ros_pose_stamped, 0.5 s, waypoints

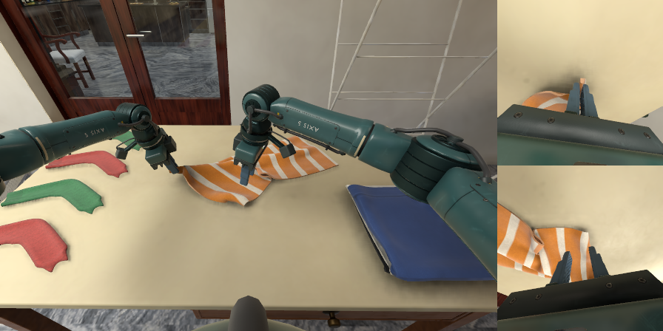R 541 2 255, 4 14 -99, -93 38 2, 33. L 633 231 201, 20 -20 -96, 96 24 15, 4. Base. Head 0 40. Camera 114 0 649, 76 0 -64, 0 -100 0
right_pose: {position: {x: 0.5414, y: 0.0025, z: 0.2549}, orientation: {x: -0.556, y: 0.828, z: 0.047, w: 0.055}}
right_gripper: {position: 0.0328}
left_pose: {position: {x: 0.6326, y: 0.2307, z: 0.2009}, orientation: {x: 0.616, y: 0.775, z: -0.017, w: 0.143}}
left_gripper: {position: 0.0041}
base: {forward: 0.0000, left: 0.0000, turn_left: 0.000}
head: {pan: -0.001, tilt: 0.700}

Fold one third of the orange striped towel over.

right_pose: {position: {x: 0.5776, y: -0.0059, z: 0.1949}, orientation: {x: -0.490, y: 0.869, z: 0.035, w: 0.052}}
right_gripper: {position: 0.0145}
left_pose: {position: {x: 0.6330, y: 0.2306, z: 0.2007}, orientation: {x: 0.614, y: 0.776, z: -0.017, w: 0.143}}
left_gripper: {position: 0.0014}
base: {forward: 0.0000, left: -0.0003, turn_left: 0.000}
head: {pan: 0.001, tilt: 0.700}
